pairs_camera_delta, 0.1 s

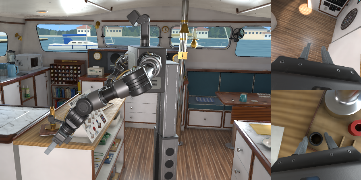R -371 188 2149, -52 85 7, -24 -23 94, 56. L -386 267 1099, -65 74 16, -1 -23 97, 37. Camera 707, 1 -97 -23

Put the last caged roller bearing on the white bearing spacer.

R: position x=+0 y=+0 z=+0 grip=-27 | L: position x=+0 y=+0 z=+0 rotation rx=+0.0 ry=-0.1 rz=+0.0
